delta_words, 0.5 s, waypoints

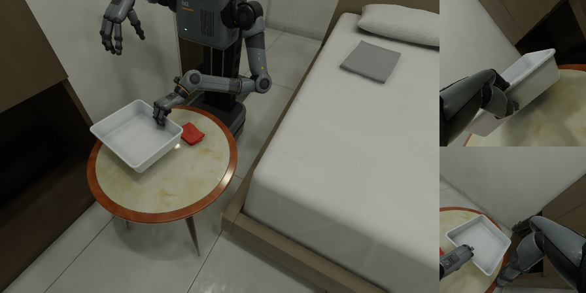R -286 333 716, 0 100 0, -49 0 -87, 96, tips 17 -13 122, 29 106 124, 6 107 125, -18 107 121. L -231 635 668, -31 90 -30, 64 43 64, 0, tips 17 -38 123, 24 -52 125, 6 -52 124, -13 -50 122. Camera 1285, 3 77 64, 100 -3 0

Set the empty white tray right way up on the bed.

R right 0 L right 90 up 74 near 18 tipnear 1 ccw 17 tipleft 1 open 1t504472486i498519491m500506497r501507496
